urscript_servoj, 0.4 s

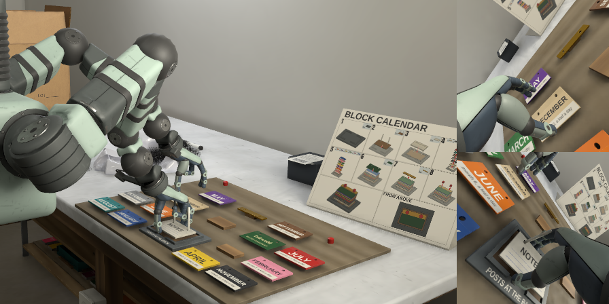R joints 124 -13 46 112 52 18 30, 454 6 33, 1 -3 -100, 100 -1 1, 57, tips 12 4 104, 19 74 105, 5 74 105, -8 35 49. L joints 121 17 38 94 36 11 -15, 600 139 71, 1 0 -100, -100 0 -1, 66, tips 13 0 104, 19 -79 106, 5 -78 105, -8 -34 55. Torso joints 658. Base. Camera -303 -1130 566, 61 75 -25, 78 -62 4
servoj([2.1602, -0.2300, 0.7980, 1.9561, 0.8990, 0.3141, 0.5259]) # right
rq_move(74) # right
set_thumb([0.012, 0.004, 0.104]) # right
set_index([0.019, 0.074, 0.105]) # right
set_middle([0.005, 0.074, 0.105]) # right
set_ring([-0.008, 0.035, 0.049]) # right
servoj([2.1036, 0.2982, 0.6635, 1.6439, 0.6311, 0.1837, -0.2590]) # left
rq_move(47) # left
set_thumb([0.013, 0.000, 0.104]) # left
set_index([0.019, -0.079, 0.106]) # left
set_middle([0.005, -0.078, 0.105]) # left
set_ring([-0.008, -0.034, 0.055]) # left
set_torso([0.658])
set_base([0.000, 0.000, 0.0000])

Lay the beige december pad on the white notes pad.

servoj([2.1608, -0.2300, 0.7984, 1.9554, 0.8966, 0.3131, 0.5239]) # right
rq_move(44) # right
set_thumb([0.012, 0.000, 0.104]) # right
set_index([0.020, 0.081, 0.105]) # right
set_middle([0.005, 0.078, 0.105]) # right
set_ring([-0.008, 0.034, 0.053]) # right
servoj([2.1034, 0.2982, 0.6634, 1.6430, 0.6308, 0.1830, -0.2596]) # left
rq_move(48) # left
set_index([0.020, -0.079, 0.106]) # left
set_ring([-0.008, -0.034, 0.056]) # left
